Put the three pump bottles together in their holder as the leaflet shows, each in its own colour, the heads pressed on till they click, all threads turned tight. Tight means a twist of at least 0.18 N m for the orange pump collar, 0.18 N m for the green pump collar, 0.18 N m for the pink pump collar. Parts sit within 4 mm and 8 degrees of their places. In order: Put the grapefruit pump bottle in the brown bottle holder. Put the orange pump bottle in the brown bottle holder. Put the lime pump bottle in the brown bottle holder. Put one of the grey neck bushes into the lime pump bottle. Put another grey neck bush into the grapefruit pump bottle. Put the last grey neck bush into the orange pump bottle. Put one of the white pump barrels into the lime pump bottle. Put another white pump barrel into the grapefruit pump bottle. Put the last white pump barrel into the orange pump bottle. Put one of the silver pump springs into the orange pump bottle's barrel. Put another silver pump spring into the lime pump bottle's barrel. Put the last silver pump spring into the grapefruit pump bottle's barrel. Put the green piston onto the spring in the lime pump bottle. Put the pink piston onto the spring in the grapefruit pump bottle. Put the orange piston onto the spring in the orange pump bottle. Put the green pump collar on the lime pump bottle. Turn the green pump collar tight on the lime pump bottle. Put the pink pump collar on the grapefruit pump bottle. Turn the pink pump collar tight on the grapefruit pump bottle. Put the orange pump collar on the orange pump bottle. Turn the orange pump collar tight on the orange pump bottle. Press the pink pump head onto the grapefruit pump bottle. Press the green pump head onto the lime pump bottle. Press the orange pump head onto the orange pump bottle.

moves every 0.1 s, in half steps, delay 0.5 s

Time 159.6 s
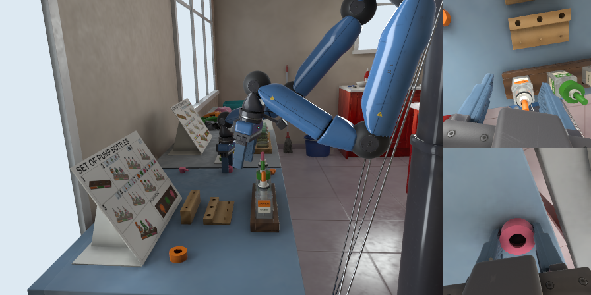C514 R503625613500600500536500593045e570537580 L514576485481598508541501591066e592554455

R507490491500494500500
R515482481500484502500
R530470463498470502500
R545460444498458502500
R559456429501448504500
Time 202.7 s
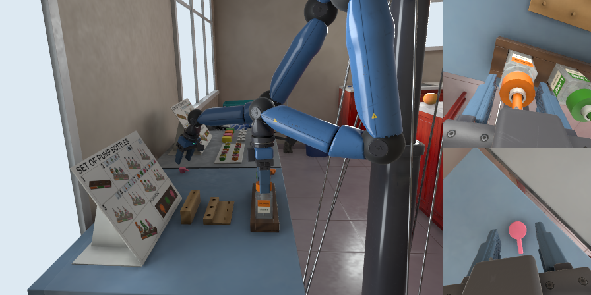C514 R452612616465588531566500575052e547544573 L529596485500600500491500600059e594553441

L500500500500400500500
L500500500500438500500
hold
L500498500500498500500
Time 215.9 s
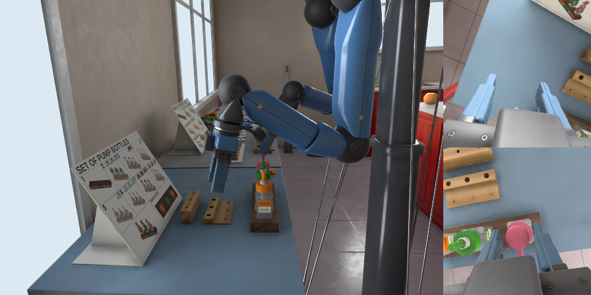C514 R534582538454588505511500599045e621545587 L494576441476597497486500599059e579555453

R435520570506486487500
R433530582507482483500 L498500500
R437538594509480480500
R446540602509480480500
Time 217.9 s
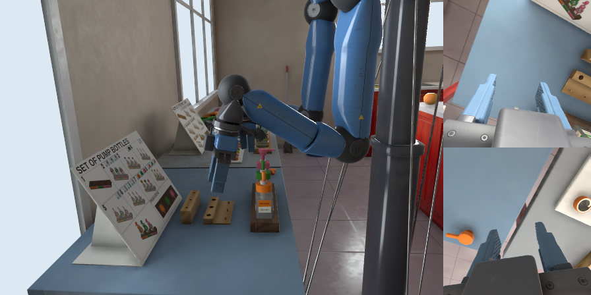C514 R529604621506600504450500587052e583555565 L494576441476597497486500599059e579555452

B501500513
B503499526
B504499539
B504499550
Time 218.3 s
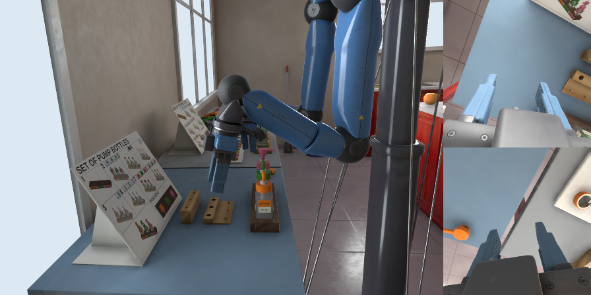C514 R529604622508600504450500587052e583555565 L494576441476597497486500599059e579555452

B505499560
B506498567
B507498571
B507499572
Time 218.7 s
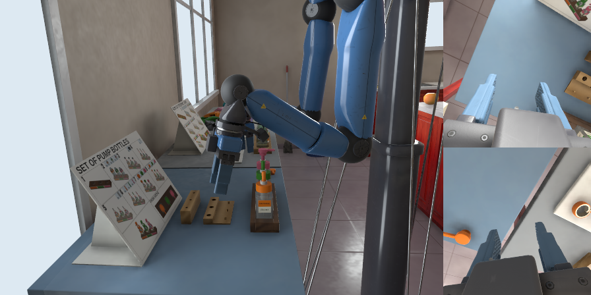C514 R522604618507600505445500584052e578555564 L497575435476597495480500598059e581555451

B506499570
B505499565
B505499559
B505499550
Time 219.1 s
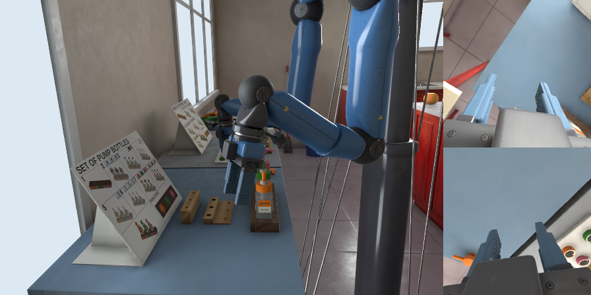C514 R499604601506600506430500572052e563555558 L510576417478597491462500592059e590555449

B504499538
B502499525
B501499512
hold
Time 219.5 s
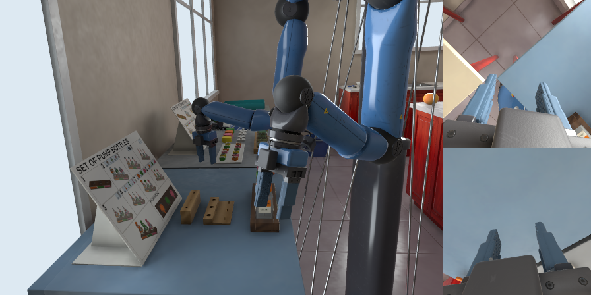C514 R481604580505600507418500557052e553555552 L525576402480597487445500584059e597555448

hold
hold
hold
R486502498
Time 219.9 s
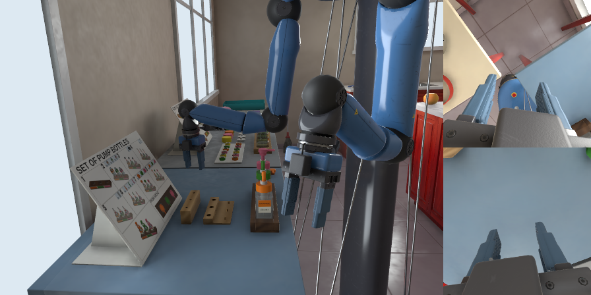C514 R470604565504600508411500546052e546555546 L537576393482597485435500576059e602555448

R466506499
R439512500
R417518502
R402520502
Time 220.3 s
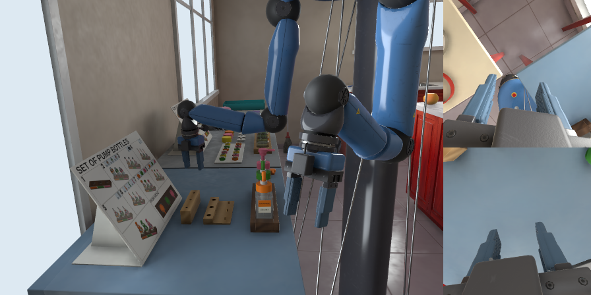C514 R470604565504600508411500546052e546555546 L537576393482597485435500576059e602555448

R395520501
R398518500
R409516499
R433512500
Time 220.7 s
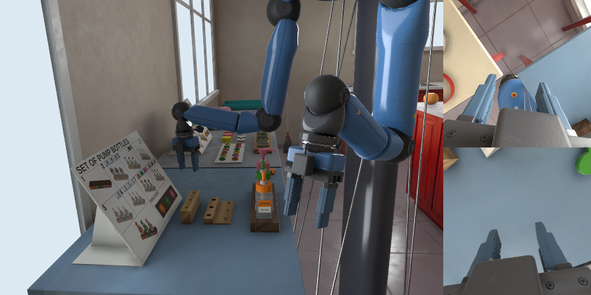C514 R460606565504600508411500546052e534553548 L537576393482597485435500576059e602555448

R459506500
R480502500
hold
hold
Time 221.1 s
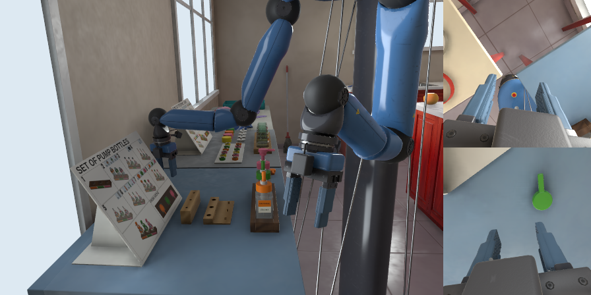C514 R438611565505600508411501546052e512545550 L537576393482597485435500576059e602555448

R502500501500502500500
hold
hold
R500508500
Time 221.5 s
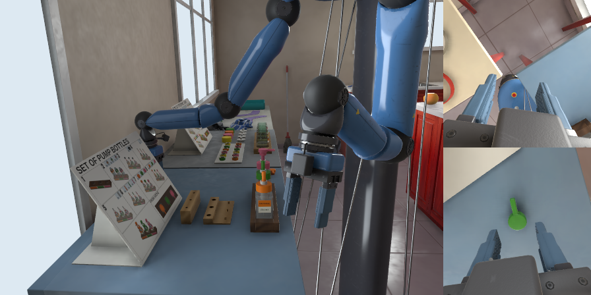C514 R430612565504600508411500546052e506541551 L537576393482597485435500576059e602555448

R502520501
R502534501
R500542500500498500462
R500536500
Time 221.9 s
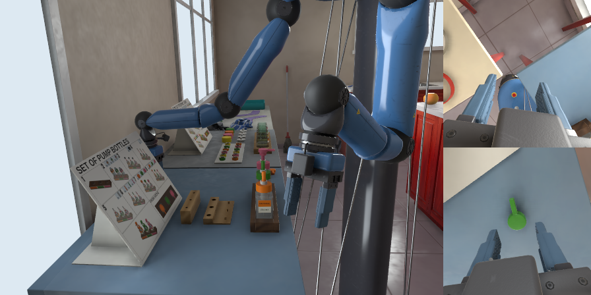C514 R430612565504600508412500547052e506541551 L537576393482597485435500576059e602555448

R500524500
R500512500
hold
hold
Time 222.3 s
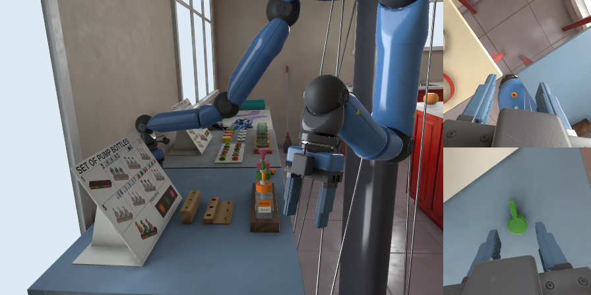C514 R430617565505600508412500547052e505540551 L537576393482597485435500576059e602555448

hold
hold
hold
R500488500
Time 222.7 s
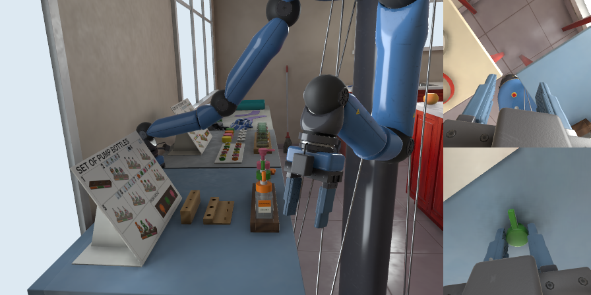C514 R430623565505600508411500546030e502539551 L537576393482597485435500576059e602555448

R500470500
R505442498500498500500
R512418497500496500500
R525406491500490500500
R542406483498482499500
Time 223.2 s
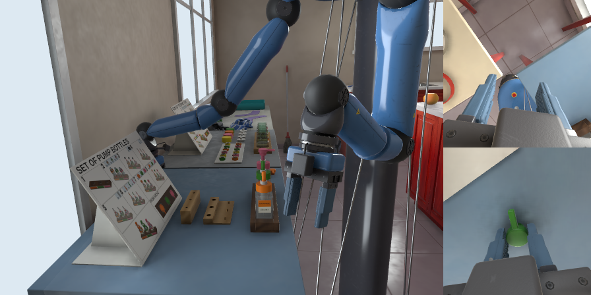C514 R430622565505600508411500546030e503539551 L537576393482597485435500576059e602555448

R567424474496472498500
R588448466496462498500
R603468457497456501500
R608478450497452503500
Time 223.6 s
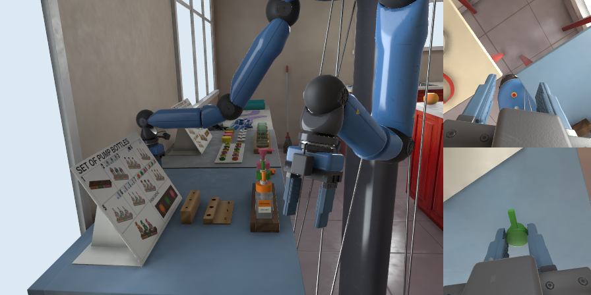C514 R432608565503600508410500544030e508542550 L537576393482597485435500576059e602555448

R609484446498448504500
R608486444498446506500
R605486436498442506500
R598486428498440506500
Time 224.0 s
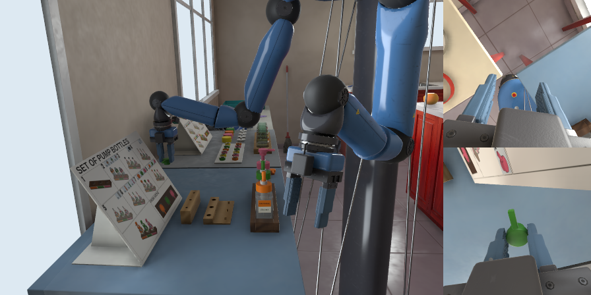C514 R451593557500600506402499517030e528552547 L537576393482597485435500576059e602555448

R589486418498438506500
R580486408498434504500
R565484397498432504500
R548484390496430505500
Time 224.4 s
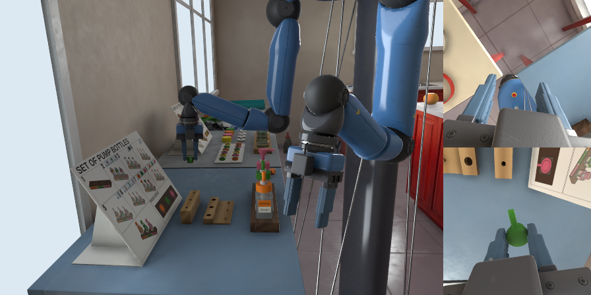C514 R474589544493600504403495476030e554555544 L537576393482597485435500576059e602555448

R530484382495432507500
R513484377497434507500
R496486375500436506500
R485486376500438506500
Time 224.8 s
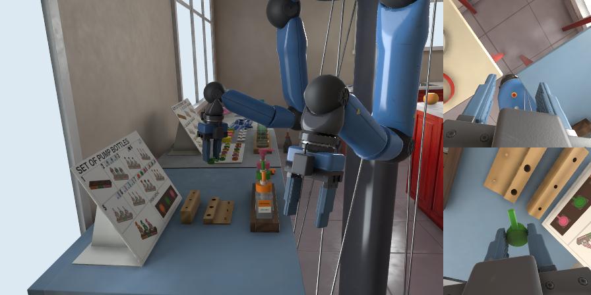C514 R492585524488599500426491434030e569554550 L537576393482597485435500576059e602555448

R474484376500442504500
R467486378505444504500
R460486379507448503500
R457486382508450501500
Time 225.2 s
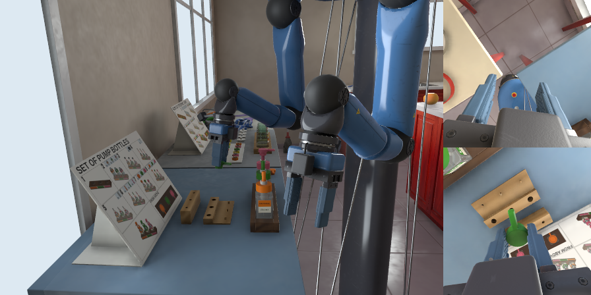C514 R496582498485599492468488406030e561555550 L537576394482597485435500576059e602555448

R456486388509452499500
R458486398509456499500
R467490423506468500500
R478494449504480500500
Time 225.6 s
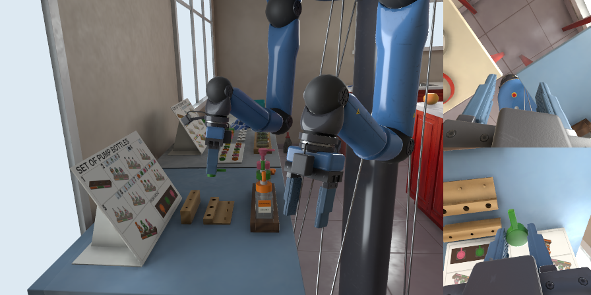C514 R489579472486599490509491401030e544554533 L537576393482597485435500576059e602555448

R490496476500490500500
R499496493
hold
hold
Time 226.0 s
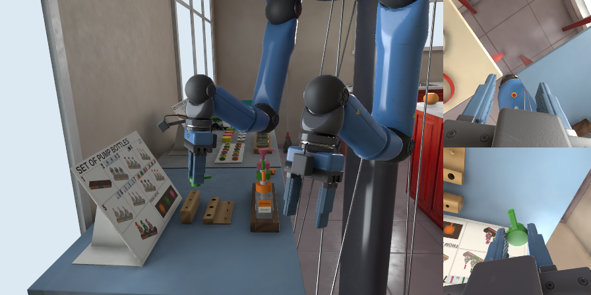C514 R481576452490599493538498407030e533549517 L537576393482597485435500576059e602555448

hold
hold
R498500499
R498500499
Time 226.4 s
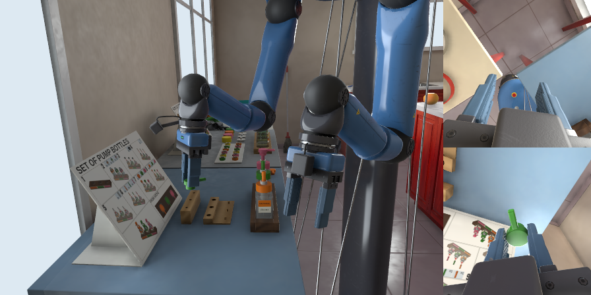C514 R479576448490599493543498410030e530546512 L537576393482597485435500576059e602555448

hold
hold
B497501497
B490503488
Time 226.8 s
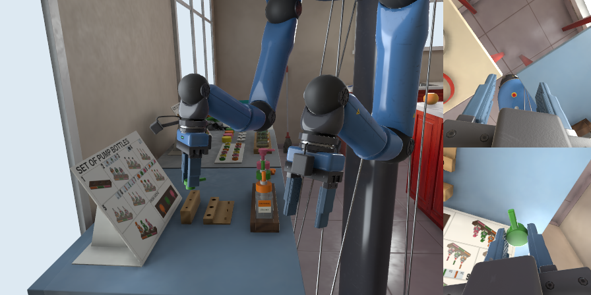C514 R479576448490599493543498410030e530546512 L537576393482597485435500576059e602555448

B479506474
B469510460
R511494504 B460514449
B453516441
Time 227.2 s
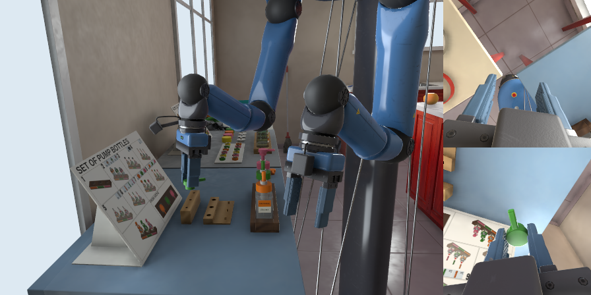C514 R478576448490599493543498410030e530545512 L537576394482597485435500576059e603555448

B447518434
B444520429
B444521427
B446520429
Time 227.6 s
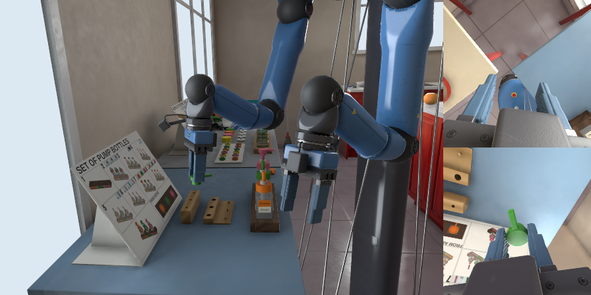C514 R485576463490599494532498405030e544545521 L537576403480597487445500583059e609555449

B449518434
B455516441
B462513450
B470510462
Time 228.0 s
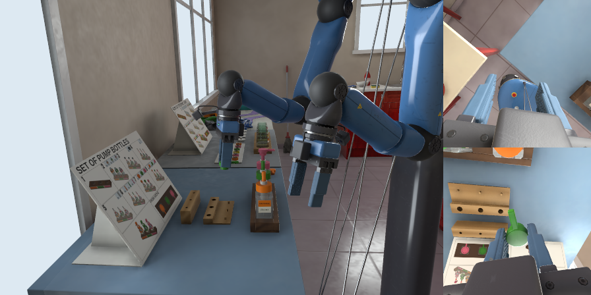C514 R506576490488599496511498401030e575545533 L544575419478597491464500593059e623555450

B480506475
B491502488
hold
hold
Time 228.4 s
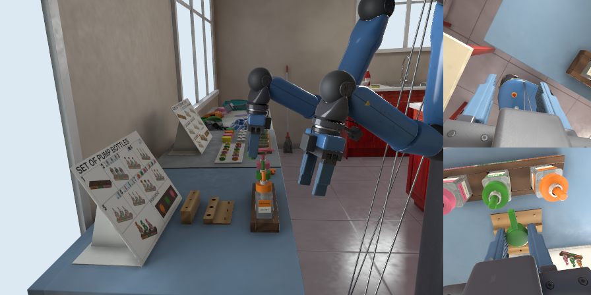C514 R527576508487599499493498400030e602545538 L551575432476597496481500598059e634555447

hold
hold
hold
R506502497502500498500
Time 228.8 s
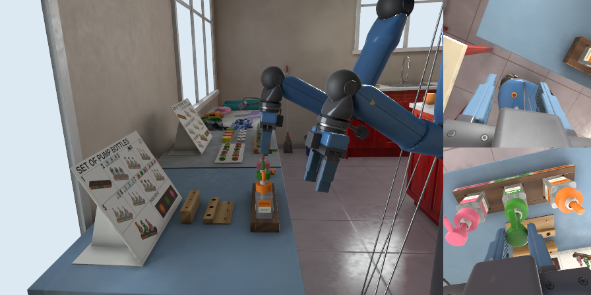C514 R533576512487599500488498401030e609545539 L553575435476597497486500599059e637555446

R502510498
R498516498501500496500
R498516498
R498508498500500498500
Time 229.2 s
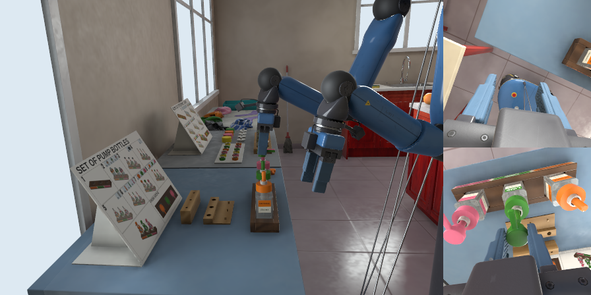C514 R531576512488599499488498401030e609545539 L552576435476597497486500599059e637555447

hold
hold
hold
hold
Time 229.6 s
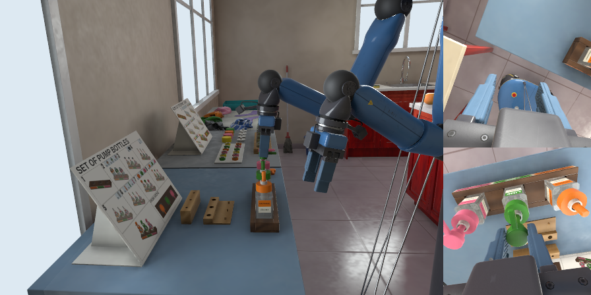C514 R532579512491600501488500401030e609545539 L553576435476597497486500599059e637555446

R500500500
hold
R500500502
hold
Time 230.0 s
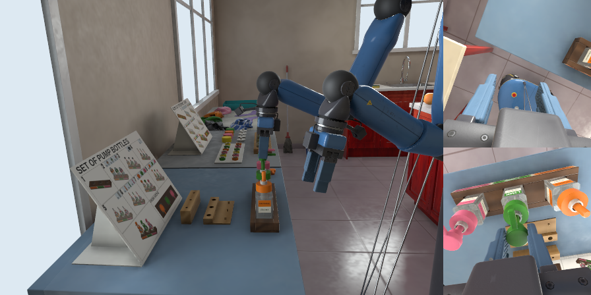C514 R532579512491600500488499401030e608545538 L553576435476597497486500599059e637555446

hold
hold
hold
R502502500
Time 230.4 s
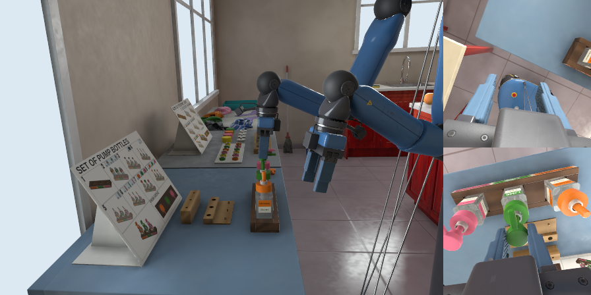C514 R532579512491600500488499401030e608545538 L552576435476597497486500599059e637555446

R502504500
R500508500
R500510500
R502510500
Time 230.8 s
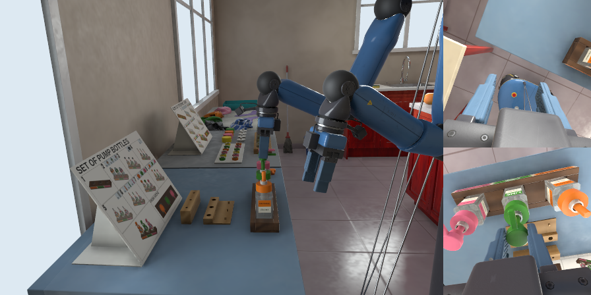C514 R532579512491600500488499401030e608545539 L553576435476597497486500599059e637555446

R502510500
R500512500
R500512500
R500514500
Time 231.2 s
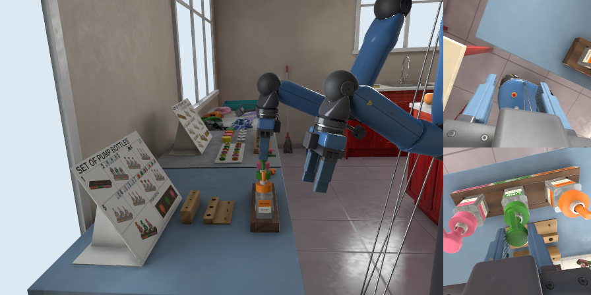C514 R532581512491600500488499401030e609545539 L552576435476597497486500599059e637555446

R500516500
R500518502
R502518502
hold
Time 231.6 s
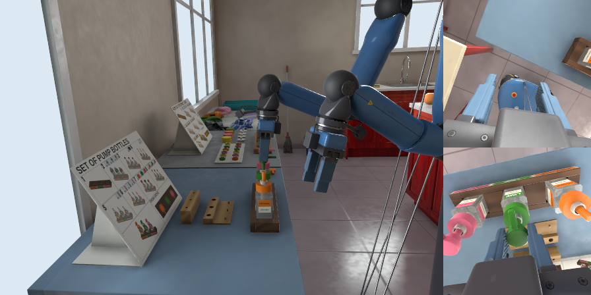C514 R532581512490600500488499401030e609545539 L553576435476597497486500599059e637555446

hold
hold
R500504502502500498515
R500500502
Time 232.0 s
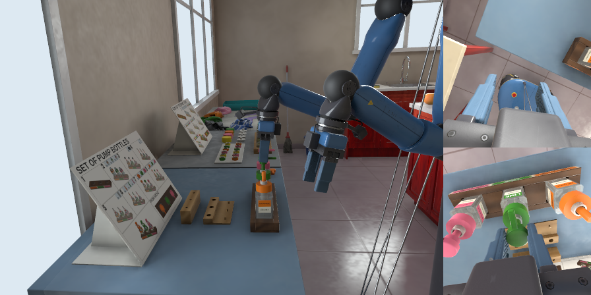C514 R532583512490600500488499401030e609546539 L553576435476597497486500599059e637555446

R500498500
hold
hold
hold
hold
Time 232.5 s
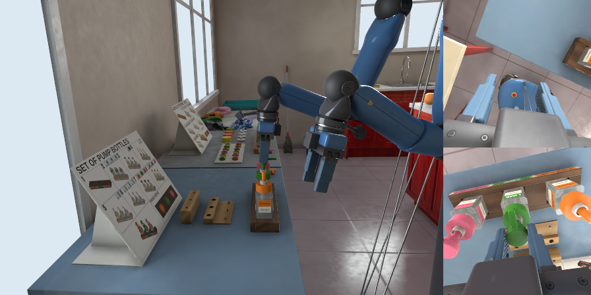C514 R532583512491600501488500401030e609545539 L553576435476597497486500599059e637555446

R500500500
hold
hold
R500488502
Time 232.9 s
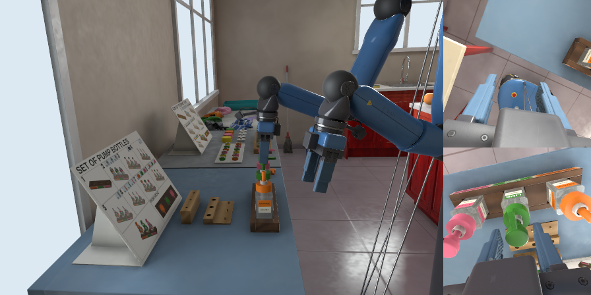C514 R532583512491600501488500401045e609545539 L552576435476597497486500599059e637555446

R501474506498502502500
R506462523497512509500
R512460547498522511507
R517472576498534512500
R523488602498546511500
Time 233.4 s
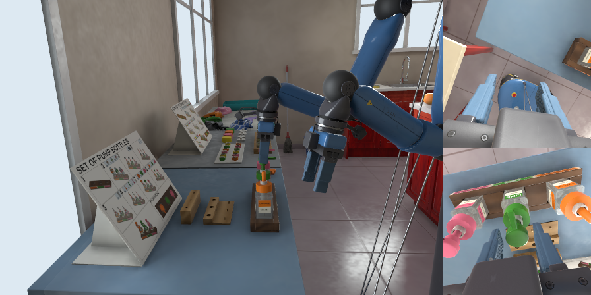C514 R532582512492600501488500401045e609545539 L552576435476597497486500599059e637555446

R527500611497552509500
R525508613501554506500
R525520611502552500500
R524534607503550493500
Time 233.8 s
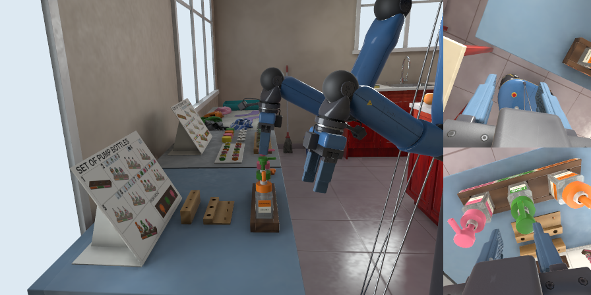C514 R534574519485599501476497403045e614548543 L552576435476597497486500599059e637555446

R521550600504548487500
R520564596504546485500
R520570594504546489500
R521572592503544495500
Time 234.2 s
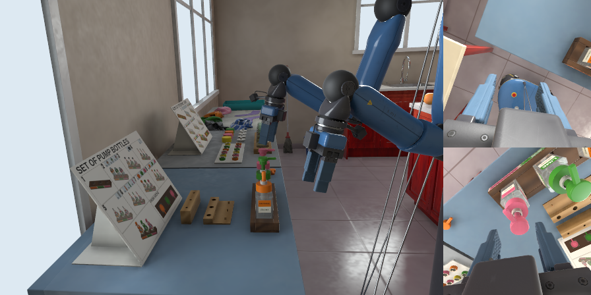C514 R539574541480598506445494417052e621551549 L553576435476597497486500599059e637555446

R521574592504542501500
R521572592507542503500
R520568586507540505500
R517562578507538505500
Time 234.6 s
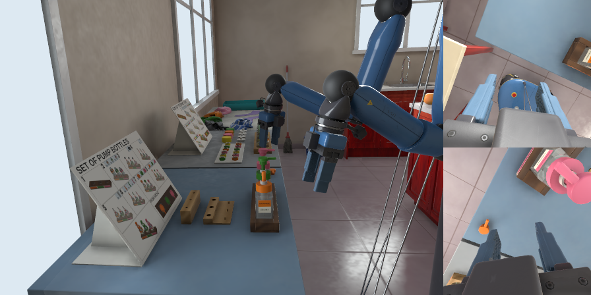C514 R544585563492599513418500443052e624552554 L552576435476597497486500599059e637555446

R512548559505528505500
R506530537503516504500
R503514518502508502500
R501502506
